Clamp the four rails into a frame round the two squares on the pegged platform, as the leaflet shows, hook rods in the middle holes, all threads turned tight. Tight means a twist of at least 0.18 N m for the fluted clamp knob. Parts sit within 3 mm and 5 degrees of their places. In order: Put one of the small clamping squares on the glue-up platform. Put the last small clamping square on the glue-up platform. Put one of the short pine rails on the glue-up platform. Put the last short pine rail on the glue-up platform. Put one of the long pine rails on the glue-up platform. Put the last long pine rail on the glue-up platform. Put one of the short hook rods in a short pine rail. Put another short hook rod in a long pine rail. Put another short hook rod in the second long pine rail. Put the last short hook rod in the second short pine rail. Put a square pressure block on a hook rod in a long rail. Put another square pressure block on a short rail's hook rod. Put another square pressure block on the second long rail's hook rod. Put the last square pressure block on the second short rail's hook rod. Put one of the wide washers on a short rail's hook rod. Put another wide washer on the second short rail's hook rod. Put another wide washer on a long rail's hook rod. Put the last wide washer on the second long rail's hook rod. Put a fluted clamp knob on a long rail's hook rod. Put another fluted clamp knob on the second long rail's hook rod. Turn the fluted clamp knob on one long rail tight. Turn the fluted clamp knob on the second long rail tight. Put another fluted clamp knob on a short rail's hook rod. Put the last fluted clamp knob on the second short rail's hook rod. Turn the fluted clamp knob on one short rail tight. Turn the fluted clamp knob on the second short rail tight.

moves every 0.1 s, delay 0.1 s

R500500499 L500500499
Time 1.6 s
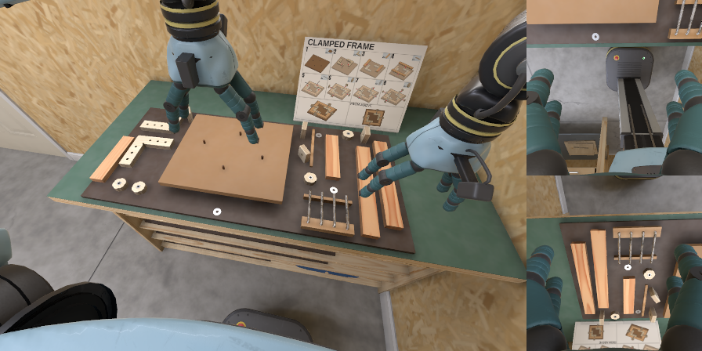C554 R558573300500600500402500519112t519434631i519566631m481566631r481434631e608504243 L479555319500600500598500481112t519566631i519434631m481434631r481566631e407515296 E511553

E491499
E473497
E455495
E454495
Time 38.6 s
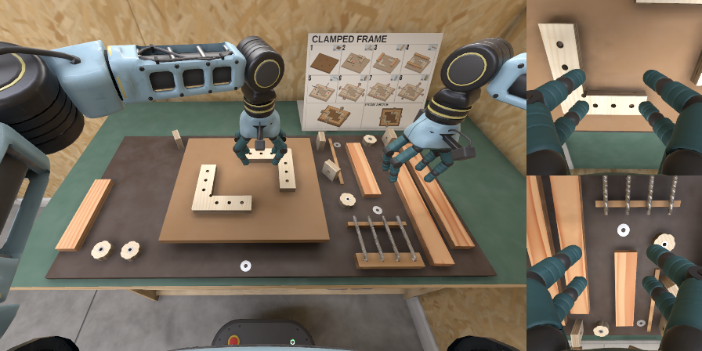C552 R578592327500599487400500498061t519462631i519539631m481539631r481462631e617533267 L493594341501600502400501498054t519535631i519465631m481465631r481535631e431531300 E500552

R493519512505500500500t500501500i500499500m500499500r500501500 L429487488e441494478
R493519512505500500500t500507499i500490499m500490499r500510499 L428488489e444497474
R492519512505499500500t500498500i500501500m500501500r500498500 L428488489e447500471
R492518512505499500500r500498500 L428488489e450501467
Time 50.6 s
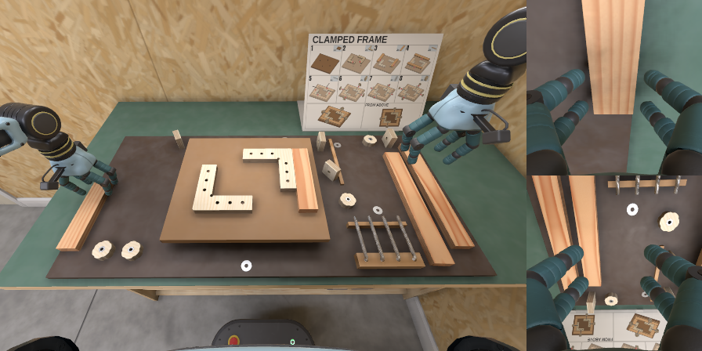C552 R584579330500600500400500500057t519463631i519536631m481536631r481464631e619532262 L384620335500600500400500499056t519536631i519464631m481464631r481537631e377545261 E500552

hold
hold
Lt500494500i500506500m500506500r500494500
Lt500497500i500504500m500504500r500495500
Lt500489498i500518497m500518497r500482497
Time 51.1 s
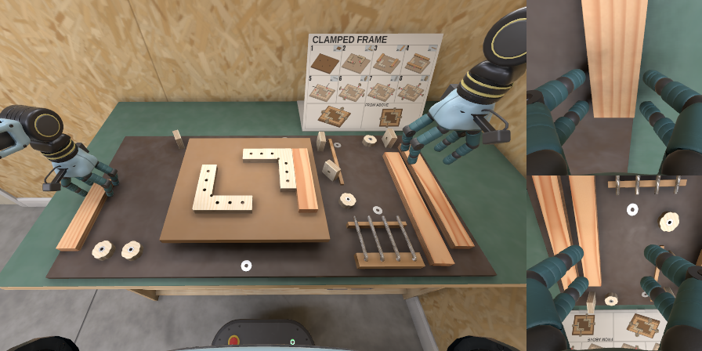C552 R584579330500600500400500500057t519463631i519536631m481536631r481464631e619532262 L384621335500600500400500499054t519535631i519465631m481465631r481536631e377546261 E500552

Lt500495500i500505500m500505500r500495500
Lt500496501i500500501m500505501r500496501
Lt500494500i500511498m500511498r500488498
Lt500483496i500528491m500527491r500472491
L500500499t500474490i500541481m500540481r500460482
Lt500476491i500537483m500537483r500463483
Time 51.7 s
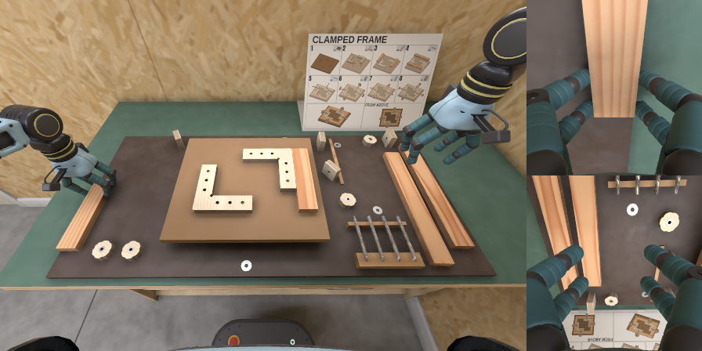C552 R584579330500600500400500500057t519463631i519536631m481536631r481464631e619532262 L384621335500600500400500499041t519528631i519472631m481472631r481529631e377546261 E500552

L500497499t500479493i500535485m500535485r500465485
L501494499t500480493i500533486m500533486r500468486
L507487501t500481494i500532487m500532487r500469488
L515481503t500482494i500531487m500531487
L530478507i500531488m500531488r500470488
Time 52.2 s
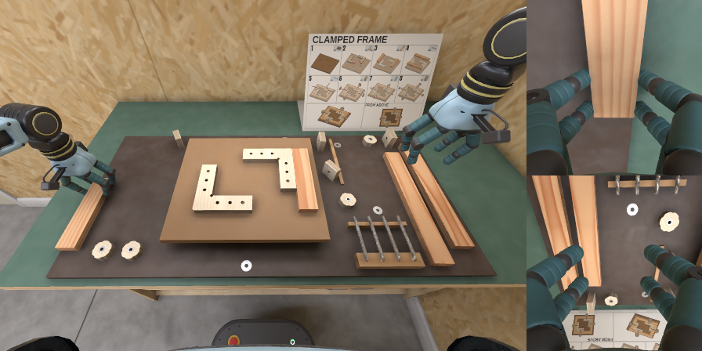C552 R584579330500600500400500500057t519463631i519536631m481536631r481464631e619532262 L384619335500600500400500499039t519527630i519473631m481473631r481527631e377545261 E500552

L545478511e510489519
L559480516e516486528
L568483518
L572485519
